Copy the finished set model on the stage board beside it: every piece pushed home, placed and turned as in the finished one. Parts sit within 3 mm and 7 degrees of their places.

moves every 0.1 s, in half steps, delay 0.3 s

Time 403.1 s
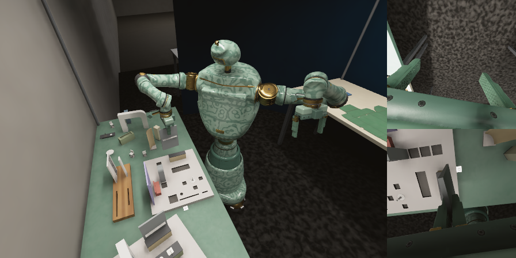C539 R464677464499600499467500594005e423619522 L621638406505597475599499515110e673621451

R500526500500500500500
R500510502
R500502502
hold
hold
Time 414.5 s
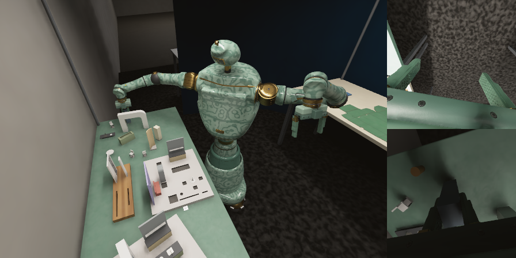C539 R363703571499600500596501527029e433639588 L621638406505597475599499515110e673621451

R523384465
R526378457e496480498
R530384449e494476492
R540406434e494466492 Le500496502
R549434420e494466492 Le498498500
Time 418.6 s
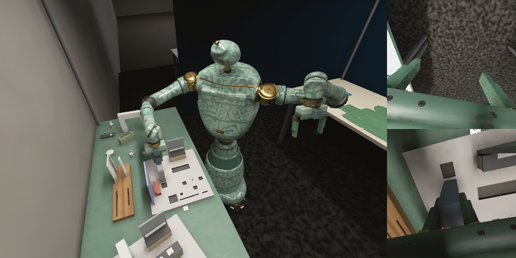C539 R442704439499600499596502529029e429649510 L621638406505597475599499515110e673621451

R500504500
hold
hold
R500504500500500500512
hold
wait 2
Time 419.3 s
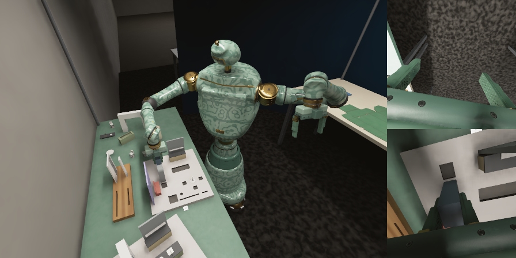C539 R442706439499600500596501529031e429650510 L621638406505597475599499515110e673621451

hold
hold
hold
R500468502500500500511
R500436504
R498420510500494500500
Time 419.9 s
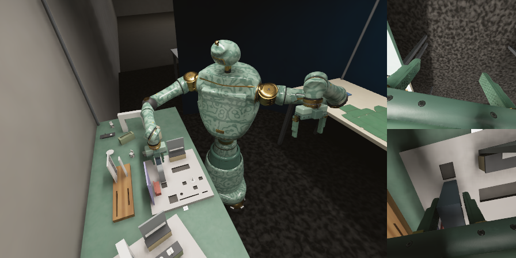C539 R442706439499600499596501529041e429650510 L621638406505597475599499515110e673621451

R497424524500482500500
R494442544500460500500
R490462562502438500500
R489476568502426500500
R490484562502422500500
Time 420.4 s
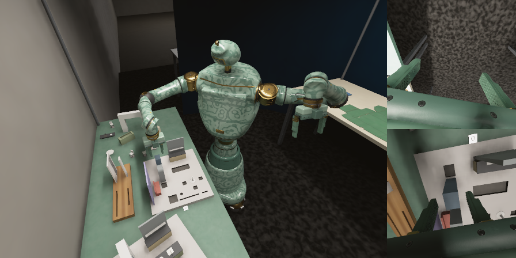C539 R442689444499600499590502543052e425640515 L621638406505597475599499515110e673621451

R492490556502420500500
R492492552502420500500
R492492550502422498500
R492490548502422498500
R494492544500422500500
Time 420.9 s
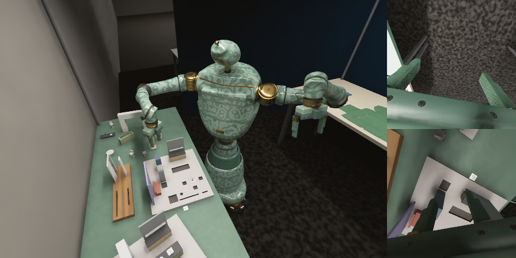C539 R439684461499600499533501594052e420634530 L621638406504597475599499515110e673621451

R494492542500422500500
R494494544502422500500
R494492542500422500500
R494492542500422500500
R494492542502420500500
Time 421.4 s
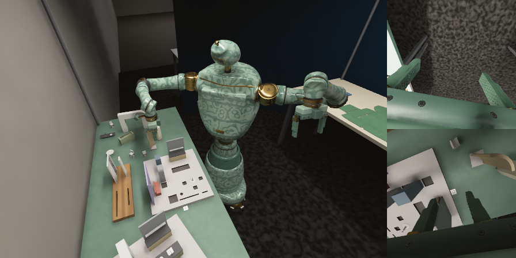C539 R438683472499600499468501595052e419630542 L621638406505597475599499515110e673621451

R494494542502420500500
R494494542500422500500
R494494544500422500500
R494494544500422500500
R494496546502422500500
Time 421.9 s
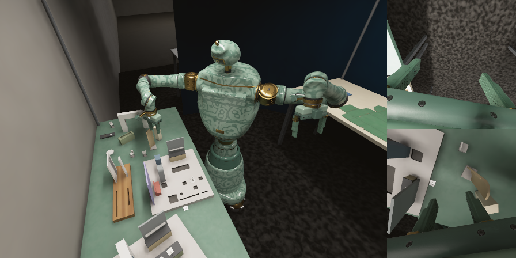C539 R436681484499600499409500542052e420629554 L621638406505597475599499515110e673621451

R494496548502420500500
R492496548500420500500
R492498552500422500500
R492500558500422500500
R492504560502424500500
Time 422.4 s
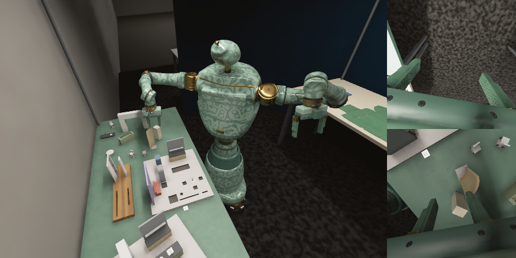C539 R434680497499600499404499471052e423629567 L621638406505597475599499515110e673621451

R490516562502432500500
R492530556500446498500e530512559
R494544540500468498500e522512539
R497550520502484500500e509508518
R500538506e500502504
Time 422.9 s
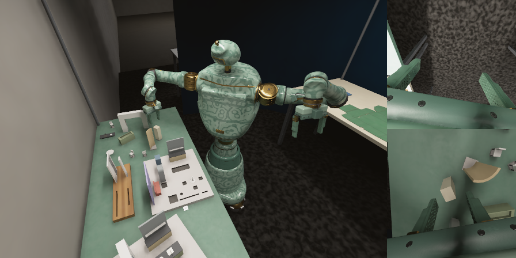C539 R432683511500600499435499424052e430631584 L621638406504597475599499515110e673621451

R502524502e498500502
R500510502e500500502
Re500500502
R500500500
hold
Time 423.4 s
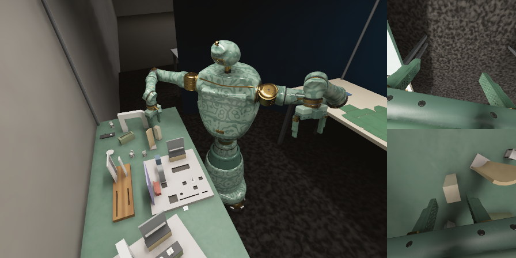C539 R432692514500600500441500420052e432632586 L621638406505597475599499515110e673621451

R500504500
R500530500498500500500
R500556498498502500500
R500564498
R500560500
R500544502
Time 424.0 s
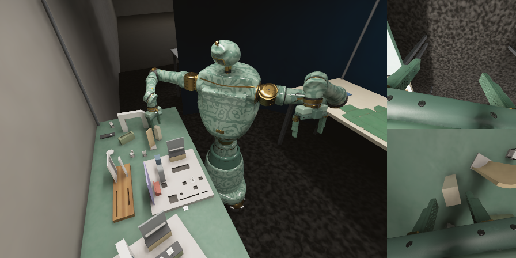C539 R431699514500600499440499420052e431632585 L621638406505597475599499515110e673621451

R500526502
R502510500
hold
hold
R500500500500500500460
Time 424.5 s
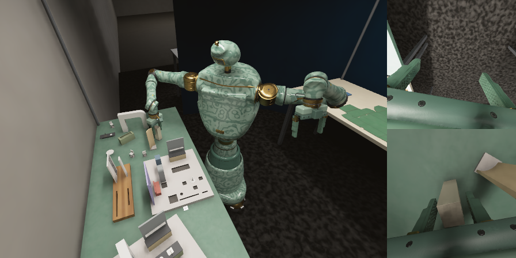C539 R431709514500600499440499420052e430632583 L621638406505597475599499515110e673621451

R500500500500500500460
R500500500500500500466
hold
hold
hold
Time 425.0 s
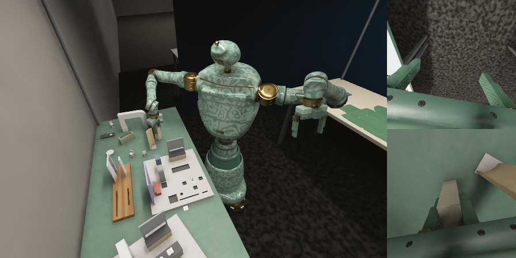C539 R431709514500600499440499420029e430632583 L621638406505597475599499515110e673621451

R500482500
R500462498
R502438492
R501416484500502500500
R503396474500504500500
R507384464500504500500
R508380458502504500500
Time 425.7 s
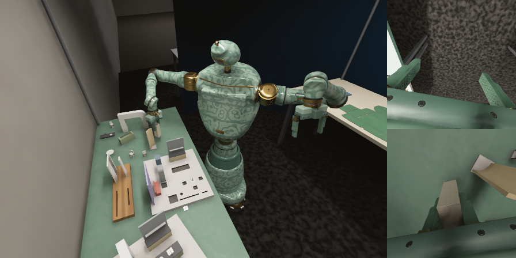C539 R432696512500600499439499421029e430631584 L621638406505597475599499515110e673621451

R508384454502506500500
R510404448500510500500e469476431
R512432440500512500500e475470427 Le500494504
R513466419500518500500e475472409
R516492397500524500500e478476393
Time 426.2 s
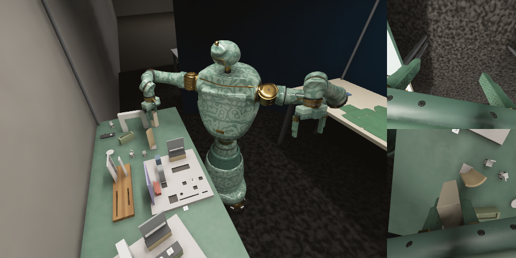C539 R434665499500600499434499425029e424628571 L621638406505597475599499515110e673621451

R521504379500530500500
R523506375498534500500
R525506371498536500500
R525508371498536500500
R523508371496532500500
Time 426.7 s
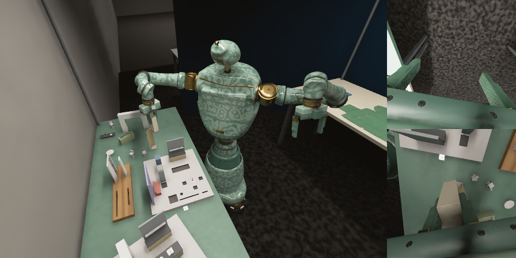C539 R438663473500600500419500441029e420621542 L621638406505597475599499515110e673621451

R523510373496528500500
R522516383498524500500
R520524395498518502500
R513532427496510502500
R506538460496506500500
